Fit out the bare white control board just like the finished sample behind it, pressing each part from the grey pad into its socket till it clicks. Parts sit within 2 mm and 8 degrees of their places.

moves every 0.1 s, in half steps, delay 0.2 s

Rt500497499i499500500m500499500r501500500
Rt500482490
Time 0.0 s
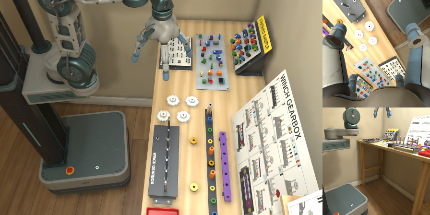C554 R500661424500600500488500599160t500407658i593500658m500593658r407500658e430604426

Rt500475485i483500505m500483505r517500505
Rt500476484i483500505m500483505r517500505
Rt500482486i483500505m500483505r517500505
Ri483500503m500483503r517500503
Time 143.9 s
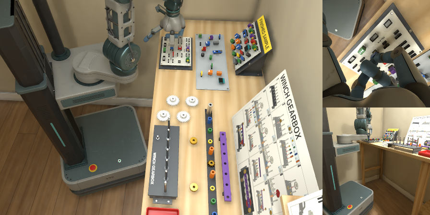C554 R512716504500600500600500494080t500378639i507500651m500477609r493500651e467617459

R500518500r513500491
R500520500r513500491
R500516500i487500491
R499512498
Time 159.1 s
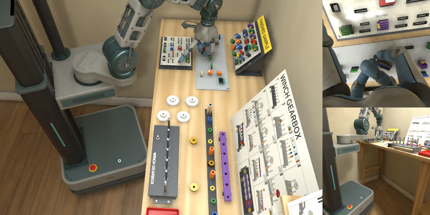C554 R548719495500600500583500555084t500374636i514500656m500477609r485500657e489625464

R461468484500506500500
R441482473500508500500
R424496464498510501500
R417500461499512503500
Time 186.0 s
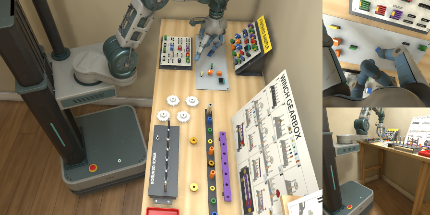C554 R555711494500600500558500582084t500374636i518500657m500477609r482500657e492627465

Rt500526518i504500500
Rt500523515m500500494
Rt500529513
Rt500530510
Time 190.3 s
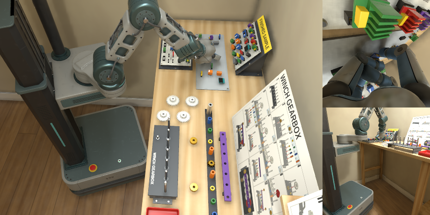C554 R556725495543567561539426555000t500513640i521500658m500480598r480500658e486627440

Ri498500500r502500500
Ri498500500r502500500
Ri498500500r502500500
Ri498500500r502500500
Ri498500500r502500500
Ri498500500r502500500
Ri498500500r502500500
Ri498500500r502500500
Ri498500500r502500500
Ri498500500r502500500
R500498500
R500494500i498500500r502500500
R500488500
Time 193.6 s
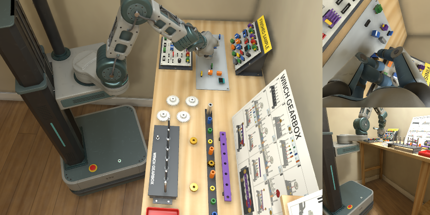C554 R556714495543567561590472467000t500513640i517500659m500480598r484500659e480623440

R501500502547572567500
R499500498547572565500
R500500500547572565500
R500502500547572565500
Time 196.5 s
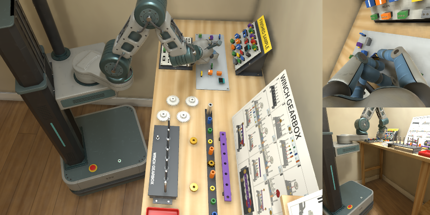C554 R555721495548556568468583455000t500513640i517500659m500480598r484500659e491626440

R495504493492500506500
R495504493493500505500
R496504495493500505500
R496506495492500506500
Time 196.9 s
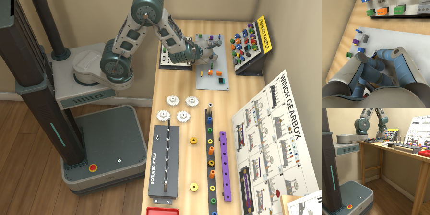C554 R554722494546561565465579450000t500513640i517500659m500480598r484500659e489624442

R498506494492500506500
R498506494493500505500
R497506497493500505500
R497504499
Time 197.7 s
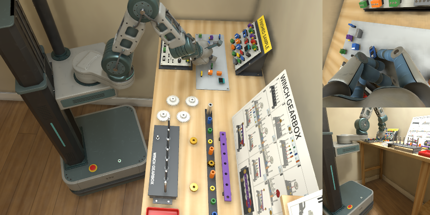C554 R553724492542568560460573444000t500513640i516500659m500480598r484500659e487623444

hold
Ri502500500r498500500
Ri502500500r498500500
Ri502500500r498500500
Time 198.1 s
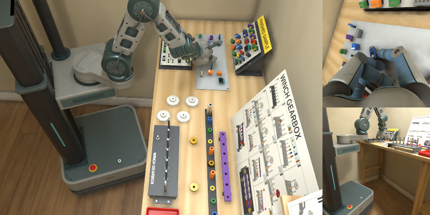C554 R553724492542568560460573444000t500513640i518500659m500480598r482500659e487623444

Ri502500500r498500500
Ri502500500r498500500
Ri502500500r498500500
Ri502500500r498500500
Ri502500500r498500500
Ri502500500r498500500
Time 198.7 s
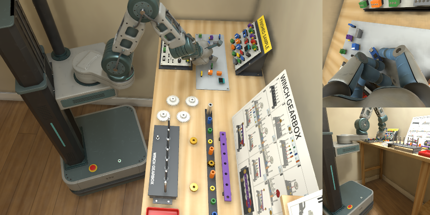C554 R553724492542568560460573444000t500513640i522500659m500480598r478500659e487623444

Ri502500500r498500500
Ri502500499m500497500r498500499
R499494498
R498488496r499500499
R495482493
R495480493
R497482499495500504500
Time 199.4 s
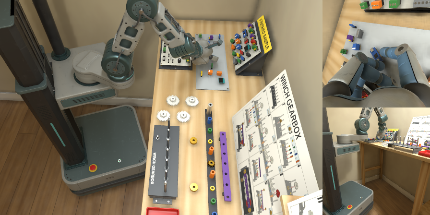C554 R552722491542568560461573444000t500513640i524500658m500480598r476500658e484622443

R502486504489500509500
R506486508478498514500
R506486510469498519500e480492534
R509486511463500526500
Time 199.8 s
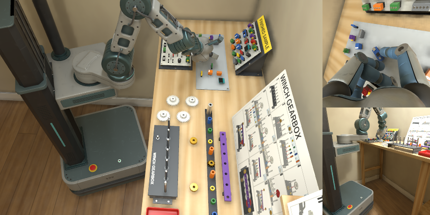C554 R552719491539574556457568440000t500513640i524500658m500479598r476500658e479620447

R512484512458500528500
R511486517456500529500
R510490518456500529500
R510494513458500528500
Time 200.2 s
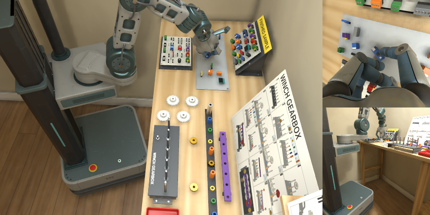C554 R554716493523592533448540424000t500513640i524500658m500479598r476500658e481620457

R509498511462500524500
R506500510473500518500
R503500507483500511500
R502500504492500506500
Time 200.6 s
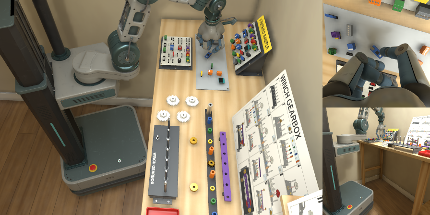C554 R555715495504600506443507418000t500513640i524500658m500479598r476500658e490623470

hold
hold
hold
Rt500485513i498500500m500498503r502500500
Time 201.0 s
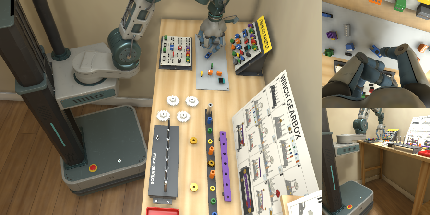C554 R555715495500600501443500418000t500513640i524500658m500479598r476500658e492624472

Rt500482512
Rt500486506
Rt500481508m500499504
Rt500473512m500499504
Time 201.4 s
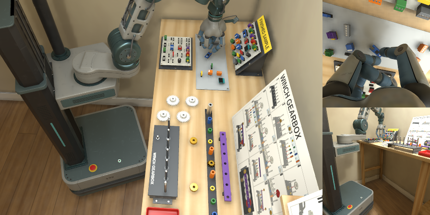C554 R555715495500600500443500418000t500498650i523500658m500478601r478500658e492624472

Rt500472512
Rt500471508
Rt500470505
Rt500469502
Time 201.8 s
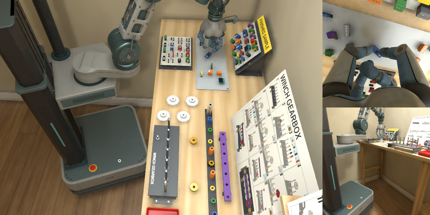C554 R555715495500600500443500418000t500467663i522500658m500477605r478500658e492624472

Rt500469499
Rt500469496
Rt500469493
Rt500470490
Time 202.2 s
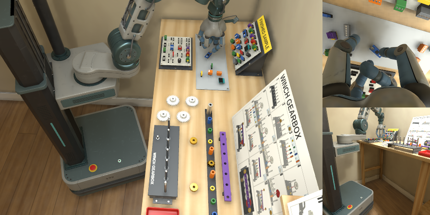C554 R555715495500600500443500418030t500427664i522500658m500477605r478500658e492624472

Rt500474488
Rt500480488
Rt500484489
Rt500484488
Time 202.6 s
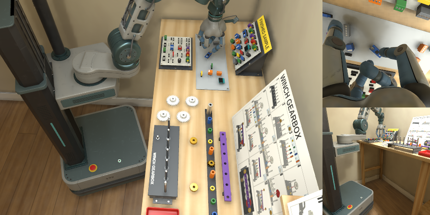C554 R555715495500600500443500418064t500393651i522500658m500477605r478500658e492624472

R500502500t500495497
R500510500t500498498
R500522500t500499499
R500532500498502501500t500499499
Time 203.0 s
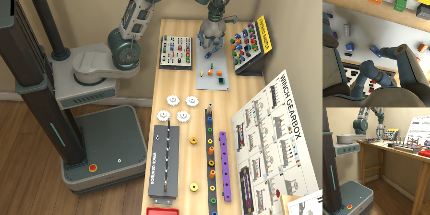C554 R555716495500600501443501418076t500382643i522500658m500477605r478500658e492624472

R500536500t500498498
R500530500t500499499
R500520500
Rt500497497
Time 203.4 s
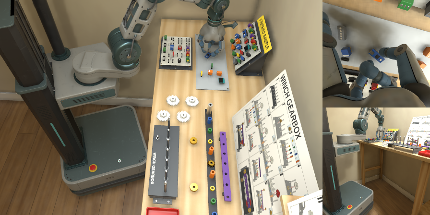C554 R555723495500600500442499418078t500380641i522500658m500477605r478500658e495626473

R500502500
Rt500497498
Rt500496497
Ri499500500r501500500
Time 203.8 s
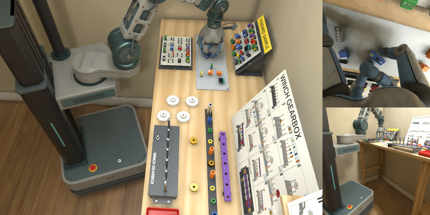C554 R555724495500600500442500418081t500377638i522500658m500477605r478500658e495626473

hold
Rt500499499
Rt500499499i499500500r501500500
Rt500499499i499500500r501500500
Rt500499499i499500500r501500500
Rt500499499i499500500r501500500
Rt500499499i499500500r501500500
Rt500499499i499500500r501500500
Rt500499499i499500500r501500500
Rt500499499i499500500r501500500
Rt500499499i499500500r501500500
Rt500499499i499500500r501500500
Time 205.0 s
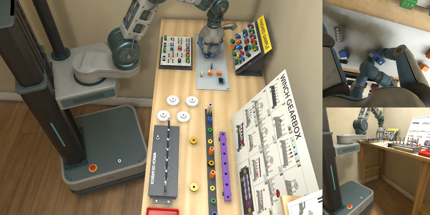C554 R555724495500600500442500418087t500371633i519500658m500477605r482500658e495626473

Rt500499499i499500500r501500500
Rt500499499i499500500r501500500
Rt500499499i499500500r501500500
Rt500499499i499500500r501500500
Rt500499499i499500500r501500500
Rt500499499i499500500r501500500
R500498500t500499499
R500494500i499500500r501500500
R500488500
R500482500
R500478500i499500500r501500500
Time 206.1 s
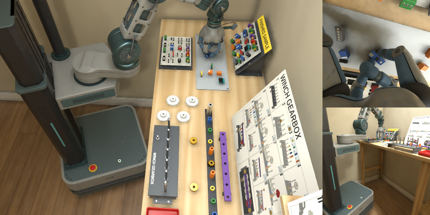C554 R555723495500600500442500418088t500369631i518500658m500477605r482500658e494626473

R500474500t500501501
R500478500
R500484500
Rt500502501
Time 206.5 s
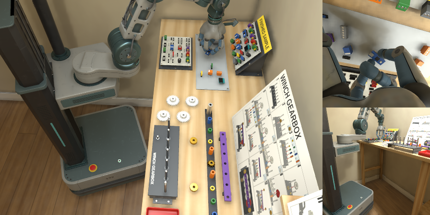C554 R555718495500600500442500418087t500370632i518500658m500477605r483500658e493625473

R500498500t500502501
Rt500502501
Rt500498499
R498500501t500498499
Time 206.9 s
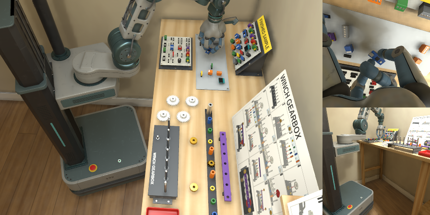C554 R555717495500600500442500418080t500378639i518500658m500477605r483500658e492624473

R486492508500494500500t500498498
R472482520500486500500t500499499
R453480533500478500500
R438484543500470500500
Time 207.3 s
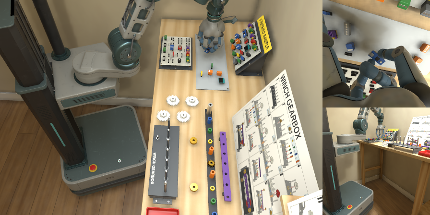C554 R552715497500600500446500416083t500375636i518500658m500477605r483500658e490623473

R430488551500466500500
R428492552501466502500t500499499e461488499
R429496549501466502500e466490497
R432500546500468500500
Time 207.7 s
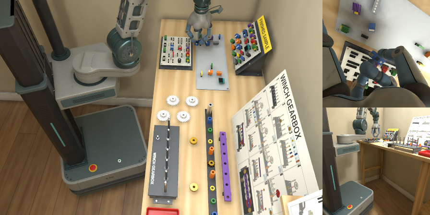C554 R538712508500600500468500405084t500373635i518500658m500477605r483500658e480620474

R439502545500470500500
R449506539501474502500
R468512522501484502500
R485520511
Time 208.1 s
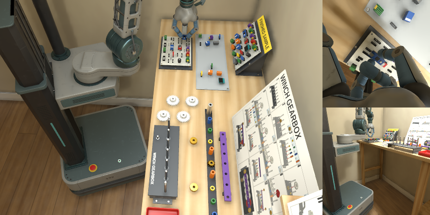C554 R524713517501600500490500400085t500373635i518500658m500477605r483500658e474618474

R495522504
R500520500
R501512497
hold
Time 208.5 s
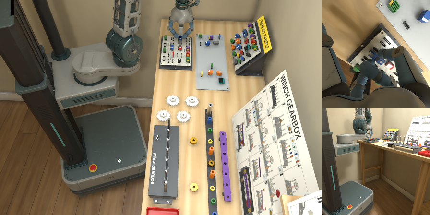C554 R523717519500600500493500400085t500373635i518500658m500477605r483500658e475618476

R500500500
hold
R500500500500498500500
R498502501
R498502501500498500500
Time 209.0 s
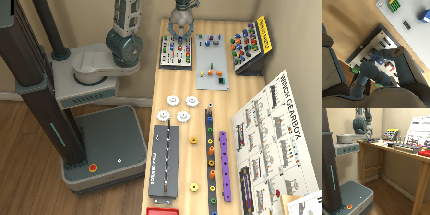C554 R523718518500600500493500400085t500373635i518500658m500477605r483500658e475618476

hold
hold
R500502500
hold
R500502500
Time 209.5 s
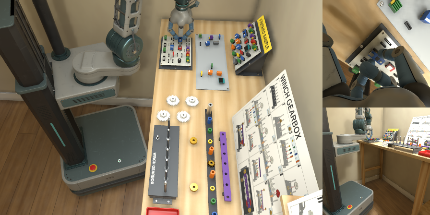C554 R522718518500600500494500400085t500373635i518500658m500477605r483500658e475618476

R500502500
hold
hold
hold
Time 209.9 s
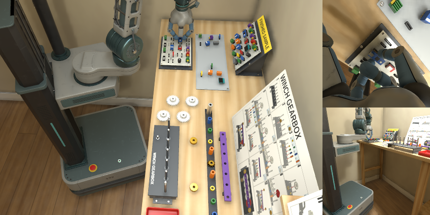C554 R522719519500600500494500400085t500373635i518500658m500477605r483500658e475619476

Ri501500500r499500500
hold
hold
Ri502500500r499500500
Rr499500500
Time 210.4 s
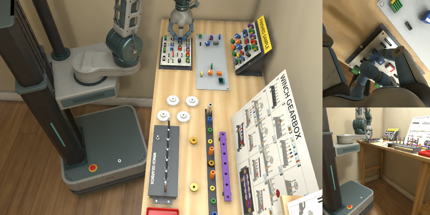C554 R522719519500600500494500400085t500373635i518500658m500477605r482500658e475619476

hold
Ri501500500r499500500
Ri501500500r499500500
Ri501500500r499500500
Ri501500500r499500500
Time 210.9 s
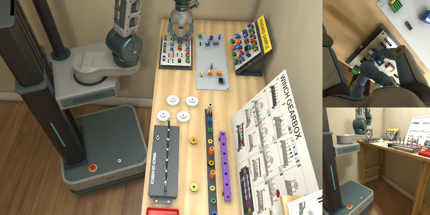C554 R522719519500600500494500400085t500373635i521500658m500477605r480500658e475619476

Ri501500500r499500500
Ri501500500r499500500
R500498500t500501501i501500499r498500499
R499492498
R498486496
R498482494
R498482494
hold
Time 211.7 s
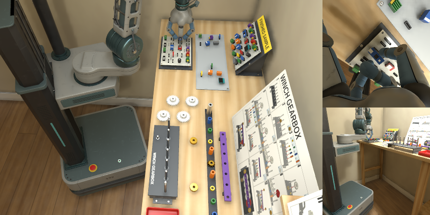C554 R522717518500600500494500400084t500373636i522500657m500477605r478500657e474618475

hold
R500500500
hold
Ri493500500m500500504r507500500
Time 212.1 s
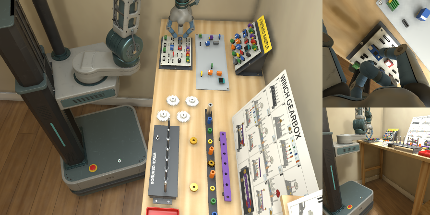C554 R522715517500600500494500400084t500374636i522500657m500477605r478500657e473618474

Ri485500493m500500505r515500493
Ri485500493r515500493
Ri485500492r515500492
Ri486500491r514500491
Ri486500491r514500491
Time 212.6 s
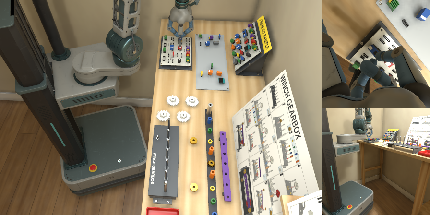C554 R522715517500600500494500400084t500374636i508500652m500477609r492500652e473618474

hold
Ri487500491r513500491
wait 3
R500502500
R500504500
R500508500
R502510499
R502510499
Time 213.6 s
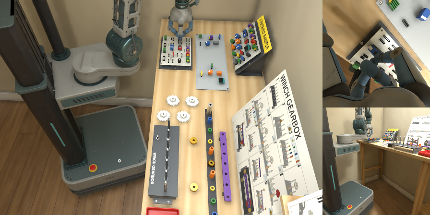C554 R522715517500600500494500400084t500374636i507500651m500477610r493500651e474618474

R500510500
R500512500
R500518500
R500522500i487500491
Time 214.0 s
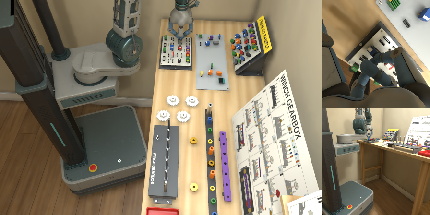C554 R522718517500600500494500400084t500374636i507500651m500477610r493500651e475618475

R498522501i487500491
R498522501i487500490
R499520503r513500490
R499518503r513500491
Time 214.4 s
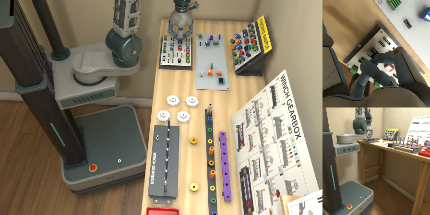C554 R522720517501600501494501400084t500374636i506500649m500477610r493500650e475618476

R499510503i487500491
R499500503r512500493
R499492503
R498486501r512500492
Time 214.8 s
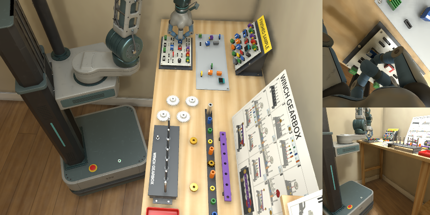C554 R522720517500600501494501400084t500374636i506500648m500477610r492500649e475619476

hold
R500496500
Rr512500492
hold
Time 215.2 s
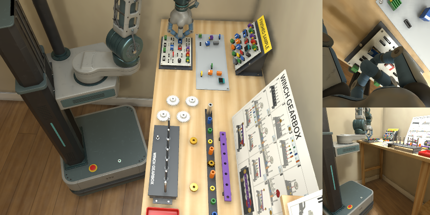C554 R522718517500600500494500400084t500374636i506500649m500477610r493500650e474618475

Ri499500502r495500504
Ri512500507r487500507
Ri513500507r487500507
Ri514500506r489500505
hold
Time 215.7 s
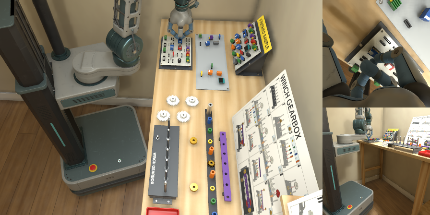C554 R522718517500600500494500400084t500374636i511500653m500477610r486500654e474618475

hold
hold
hold
hold
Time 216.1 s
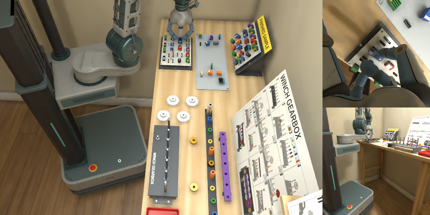C554 R522718517500600500494500400084t500374636i522500657m500477610r478500658e474618475

hold
R502496504
R503494507
R504492509
R503492507
hold
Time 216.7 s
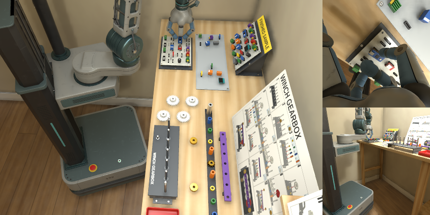C554 R523717519500600500494500400084t500374636i522500657m500477610r478500658e474618476

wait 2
Ri489500497r512500496
Ri485500493r515500493
Ri485500493r515500493
Ri486500492r514500492
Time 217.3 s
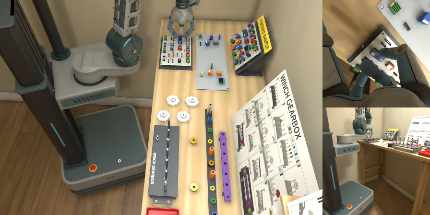C554 R523716519500600500494500400084t500374636i517500656m500477610r483500656e475618476

Ri486500491r514500491
Ri487500491r514500491
Ri487500491r513500491
Ri487500491r513500491
hold
